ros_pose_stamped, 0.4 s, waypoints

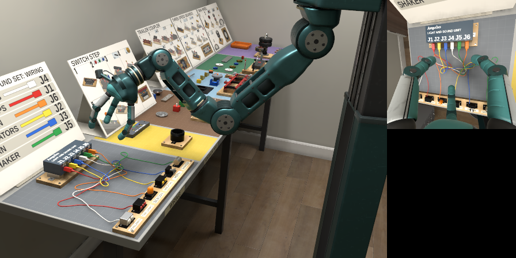R 643 128 160, 38 15 -91, -63 -68 -37, 86, tips 0 -46 160, 47 27 157, -47 27 157. Base. Camera 260 1298 674, 10 -92 -39, -99 -13 6
pose: {position: {x: 0.6426, y: 0.1280, z: 0.1601}, orientation: {x: -0.903, y: 0.376, z: -0.153, w: 0.144}}
gripper: {position: 0.0865}
thumb: {thumb_x: 0.0000, thumb_y: -0.0460, thumb_z: 0.1597}
index: {index_x: 0.0470, index_y: 0.0272, index_z: 0.1569}
middle: {middle_x: -0.0471, middle_y: 0.0272, middle_z: 0.1569}
base: {forward: 0.0000, left: 0.0000, turn_left: 0.000}

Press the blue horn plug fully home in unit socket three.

gripper: {position: 0.0272}
thumb: {thumb_x: 0.0000, thumb_y: -0.0232, thumb_z: 0.1522}
index: {index_x: 0.0204, index_y: 0.0114, index_z: 0.1527}
middle: {middle_x: -0.0123, middle_y: 0.0072, middle_z: 0.1487}
base: {forward: 0.0004, left: 0.0000, turn_left: -0.001}
